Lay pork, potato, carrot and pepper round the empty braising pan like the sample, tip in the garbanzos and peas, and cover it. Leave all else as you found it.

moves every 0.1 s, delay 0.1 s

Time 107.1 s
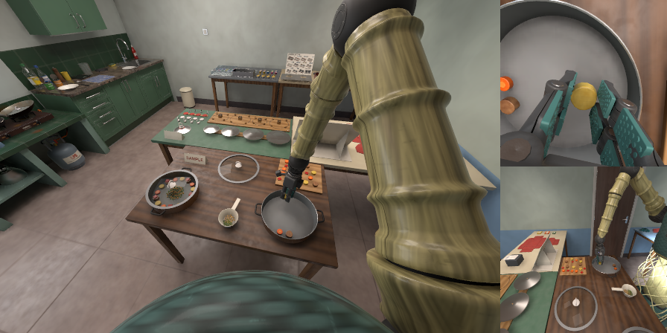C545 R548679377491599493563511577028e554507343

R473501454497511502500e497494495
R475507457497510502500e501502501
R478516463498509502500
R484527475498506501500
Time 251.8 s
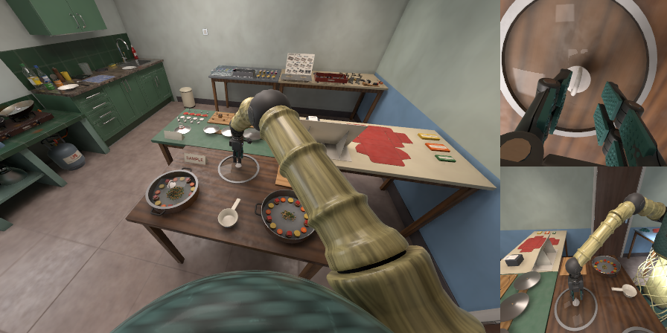C545 R482677452498600498480497402039e515556356

R499500503501502499500
hold
hold
hold
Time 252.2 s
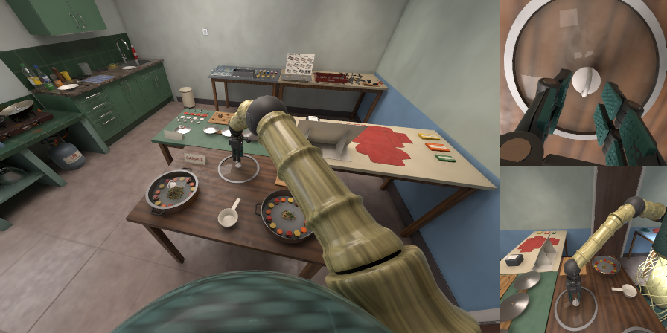C545 R482678454500600500475500403039e514559356

hold
R499511497500502500500
R498523495500503500500
R498528496500502500500
R499523499
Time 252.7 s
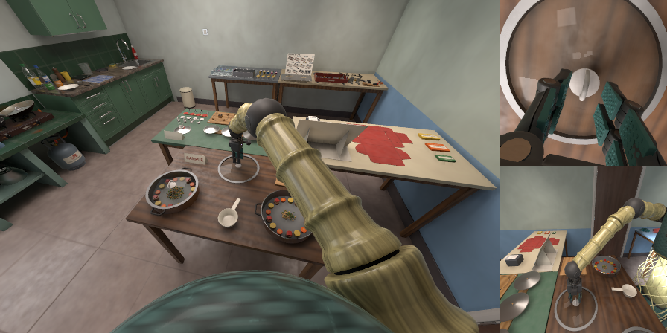C545 R481683453500600500473499404039e513562356

R500513500
hold
hold
R500499499500500500460
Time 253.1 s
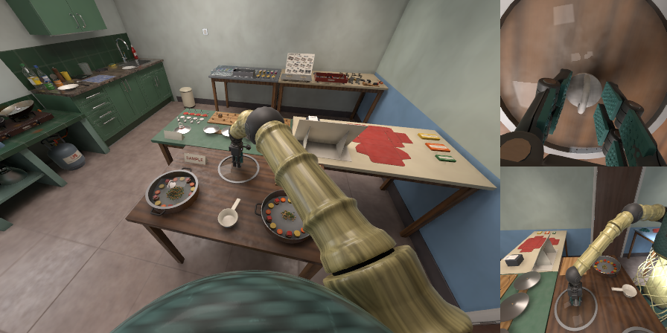C545 R481689453500600500472500404039e513567356

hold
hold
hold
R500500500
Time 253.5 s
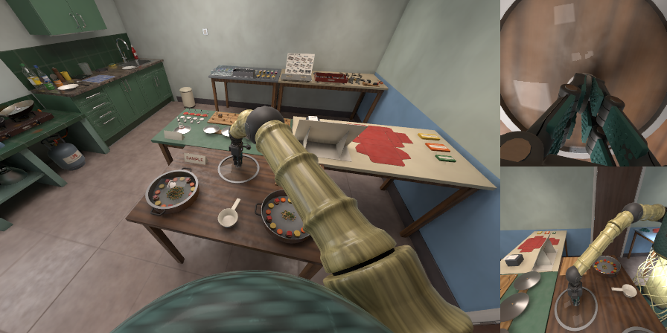C545 R481689453500600500472500404007e513567356

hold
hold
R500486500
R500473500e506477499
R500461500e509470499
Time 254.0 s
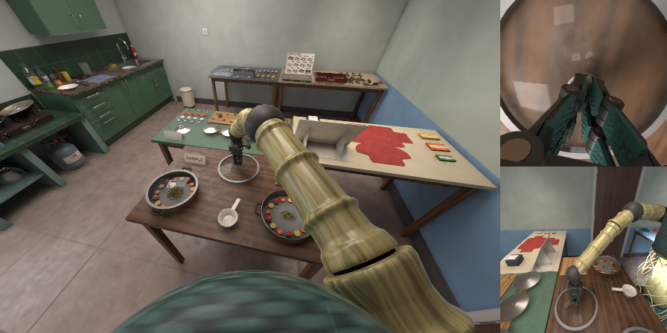C545 R481686453500600500472500404007e513566356

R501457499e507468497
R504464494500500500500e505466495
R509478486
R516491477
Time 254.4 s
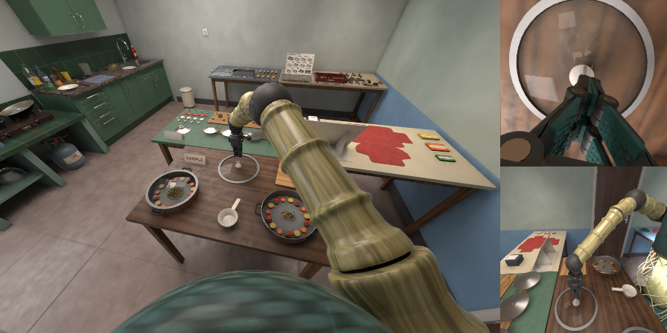C545 R483670451500600500472500404000e516551355

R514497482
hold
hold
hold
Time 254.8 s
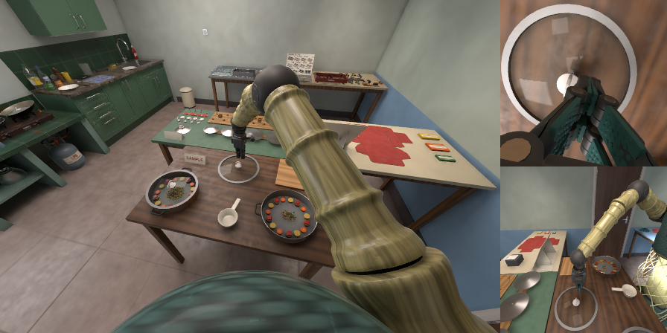C545 R487668446500600500472500404000e517541353

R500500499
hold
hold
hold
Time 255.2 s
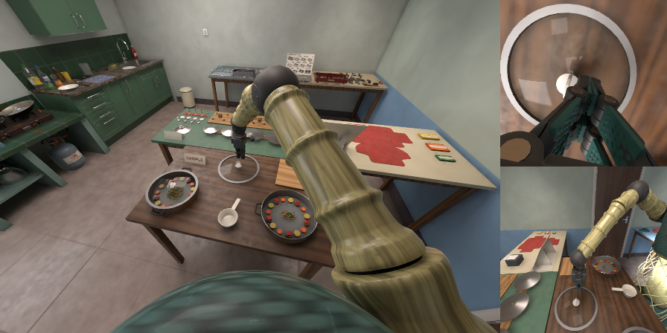C545 R487669446500600500472500404000e518541353

R494509508500502500540
R488518515500503500500
R487521517500503500500
R489517515500503500500
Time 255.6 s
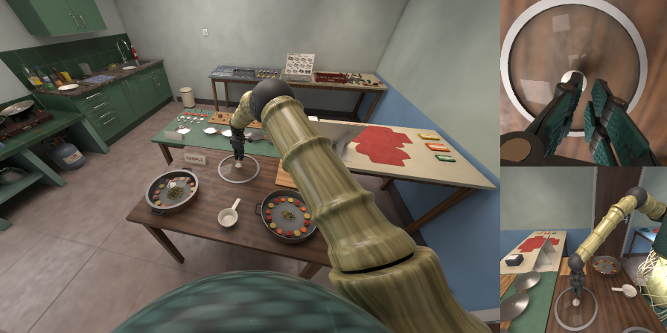C545 R484674450500600499469499405026e516548354

R493509508
R498502502501500500500
hold
hold
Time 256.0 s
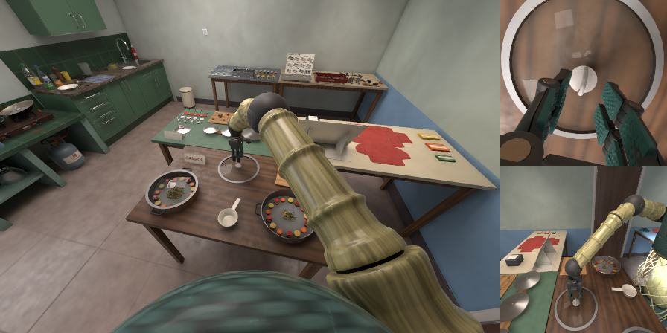C545 R481677453500600500467500406040e515557356

R500513500
R500526500500501500500
R499530500
R499524501
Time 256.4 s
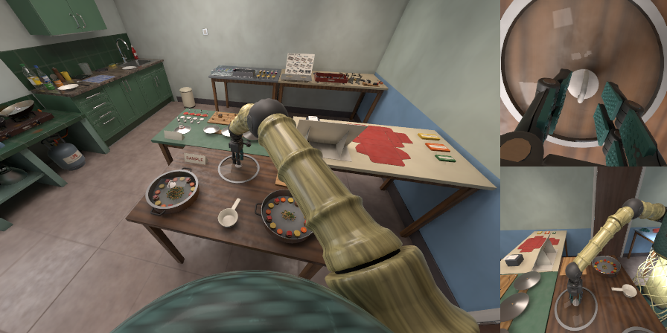C545 R481684453500600499466499406040e515562356

R500513500
hold
hold
R500499499500500500460
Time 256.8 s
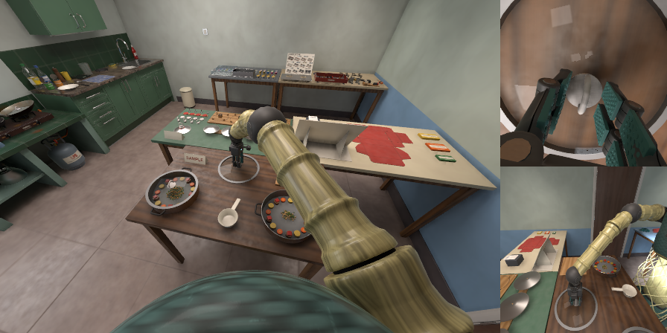C545 R481689453500600500466500406040e514568357

hold
hold
hold
R500500500
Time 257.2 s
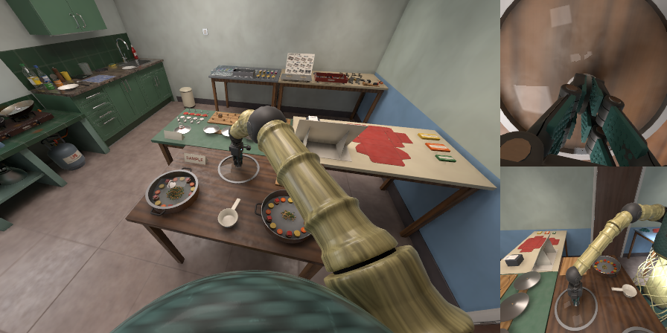C545 R481689453500600500467500406007e514567357

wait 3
R500492500
R500484500
R500475501
R500468500
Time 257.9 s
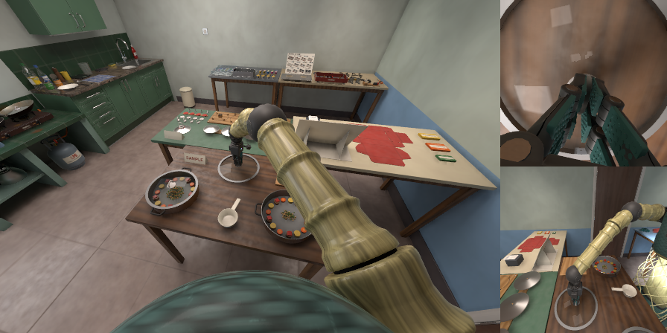C545 R482687453500600500466500406007e514565356

R500463499
R501464497
R507473490
R515484480e508464494
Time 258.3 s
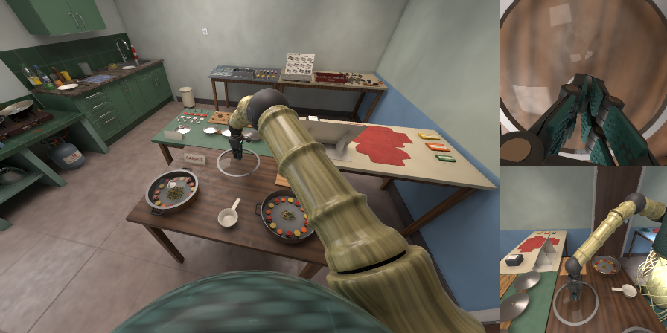C545 R482673452500600500466500406007e514553355

R523492469e511460493
R528496462e512459491
R531498459e513461489
R531498458e513464489
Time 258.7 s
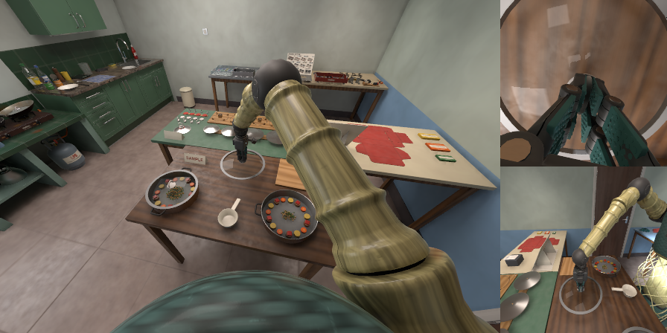C545 R491669440500600500466500406007e518536351

R531498458e513468490
R531498458e515470490
R531499458e515473490
R531499458e516475490
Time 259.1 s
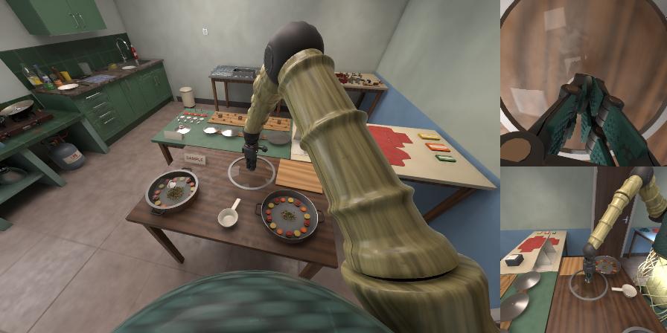C545 R505670422500600500466500406007e525521346

R531499458e517477491
R531498458e516479491
R531498459e517480491
R530499458e518483492
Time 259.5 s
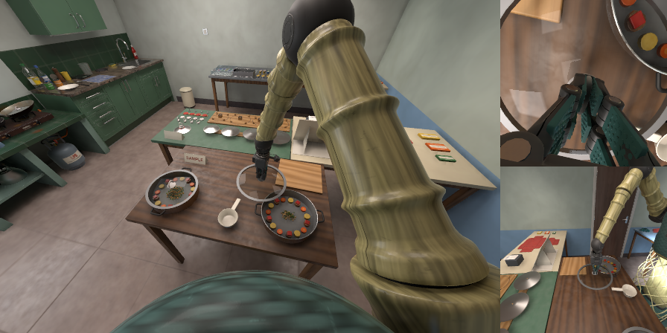C545 R519670404500600500466500406007e532510342

R531499459
R531499458
R531499458
R530499458
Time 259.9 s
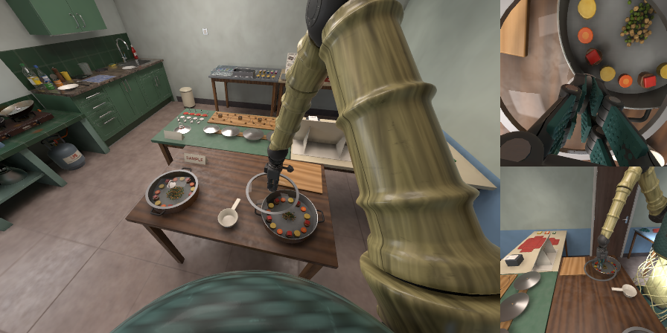C545 R533670386500600500466500406007e541502338

R530498459
R529499461
R523499469
R516499478
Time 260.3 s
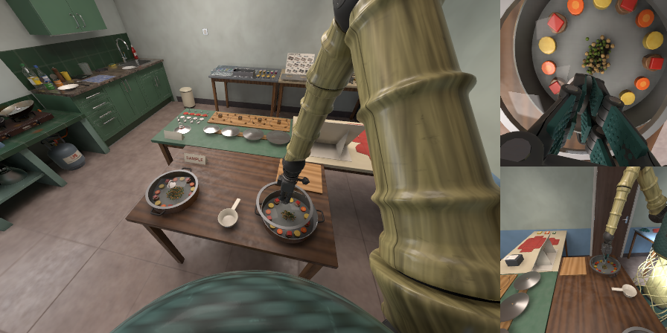C545 R546671368500600500466500406007e549497336

R508498489
hold
R499498500
hold
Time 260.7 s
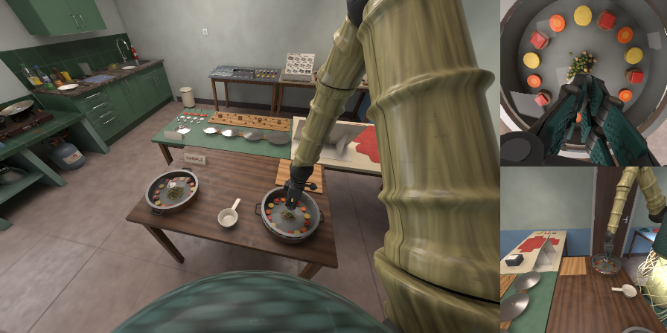C545 R551671362500600500466500406007e552496335

R500499500
R500503500
R500508500
R499509500
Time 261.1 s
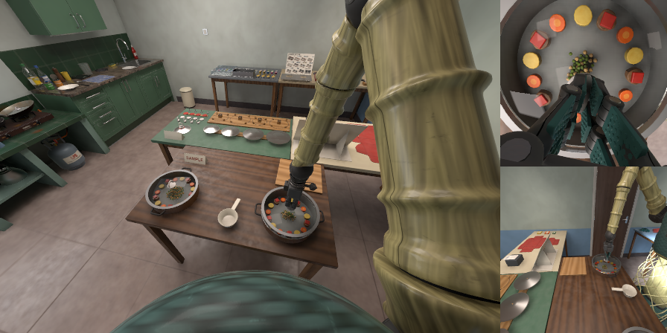C545 R551672362500600500466500406007e552497336

R499508500
R500506499
R500505499
hold
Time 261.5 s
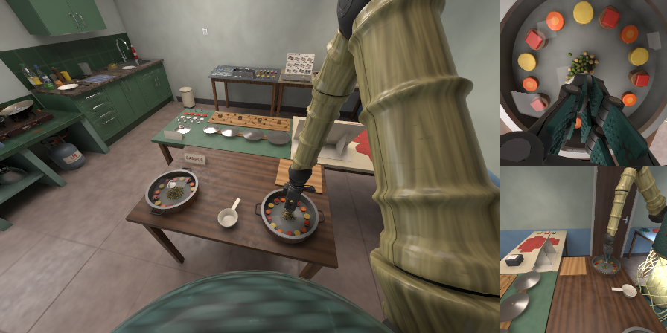C545 R551676362500600500466500406007e552501338

R500501500
hold
hold
R500498500
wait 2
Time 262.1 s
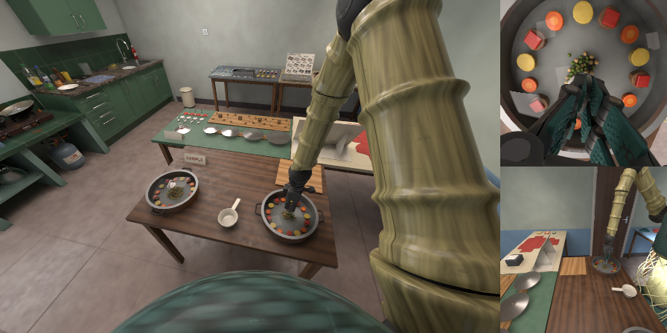C545 R551677362500600500466500406007e552501339

hold
R500500500500500500529
hold
hold
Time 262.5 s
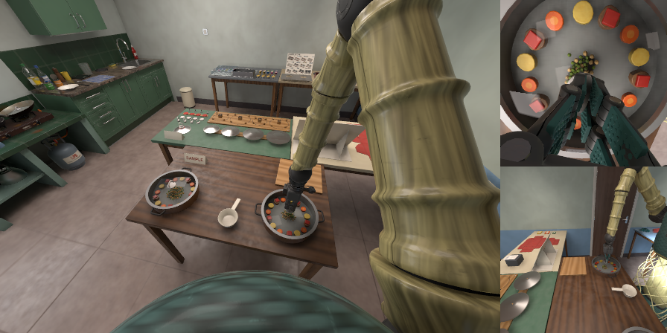C545 R551677362500600500466500406011e552501339

hold
hold
hold
R499496500
R499486500
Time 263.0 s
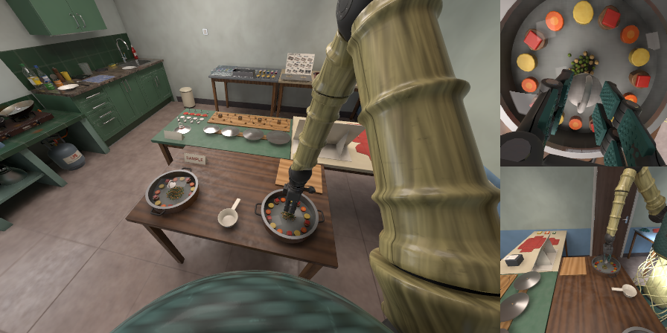C545 R551677362500600500466500406036e552501339

R502475499
R507465498
R515463497500500500540
R528469496500500500540
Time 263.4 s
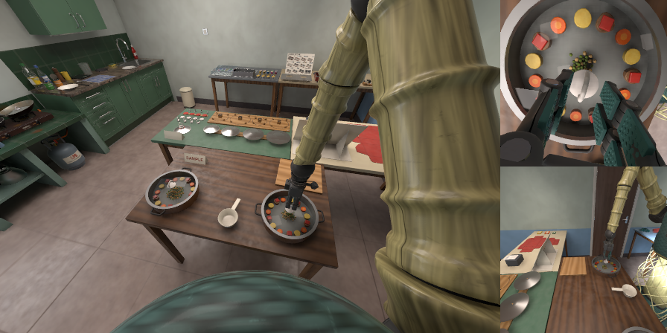C545 R552667362500600500466500406036e553493332

R537476496500500500540
R542479495499500500540
R542480494499500500533e535485480
R541480494e534486479
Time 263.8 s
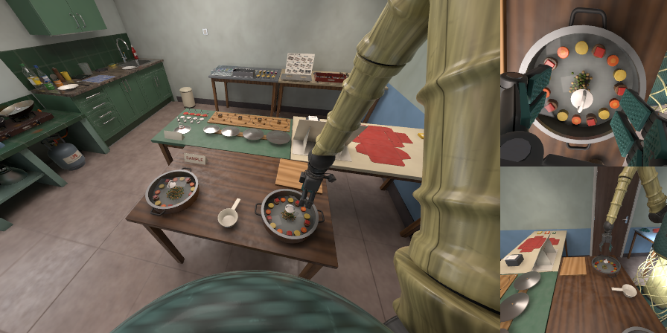C545 R567655360500600500466500406090e565483322

R538482495e527488481
R529487496e518491485
R518491498e510495490
R507496499
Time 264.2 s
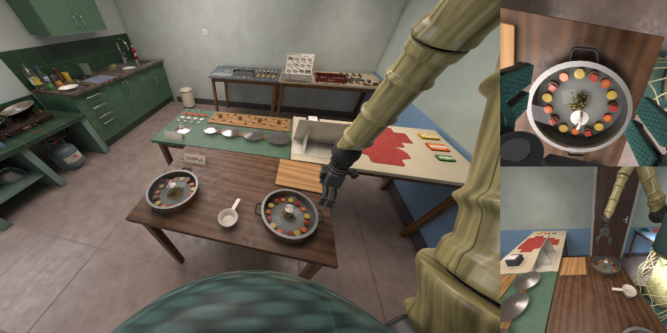C545 R583647358499600500467500406112e579478314

hold
hold
hold
hold
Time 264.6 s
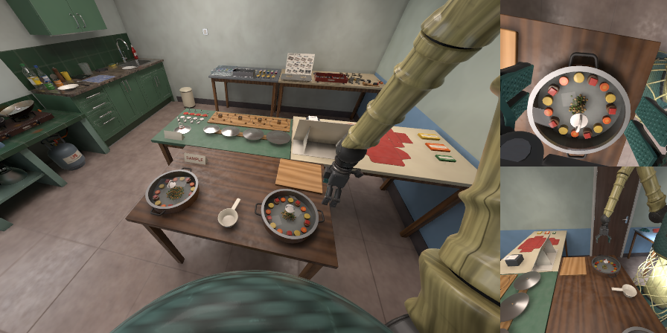C545 R586646358500600499466499406112e580477313

hold
hold
hold
hold
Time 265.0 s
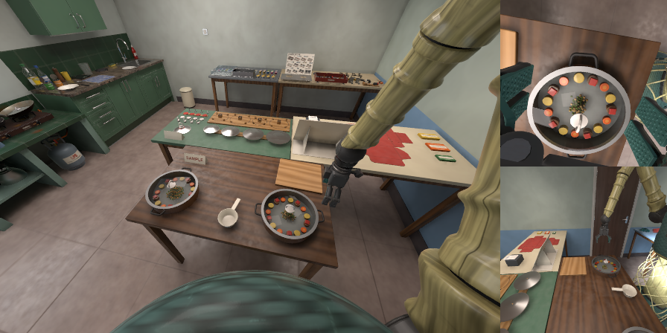C545 R585646358500600499466499406112e580477313

hold
hold
hold
hold
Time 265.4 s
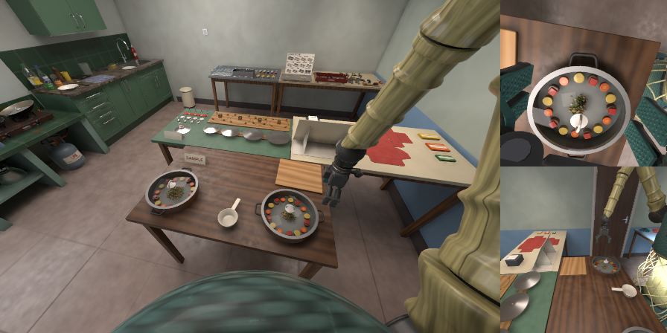C545 R585646358500600499466499406112e580477313

done
